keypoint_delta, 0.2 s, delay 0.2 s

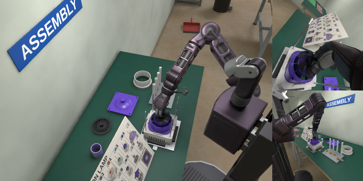R 98 944 688, -1 100 0, -67 0 -75, 11, tips 13 27 103, 19 50 105, 5 51 104, -8 34 56, -18 33 50. Base. Camera 1124, -3 74 67, 100 3 0

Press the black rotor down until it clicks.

R499514501496499493510500508t502515495i499494498m500493497r500500497l500500498 B500500500
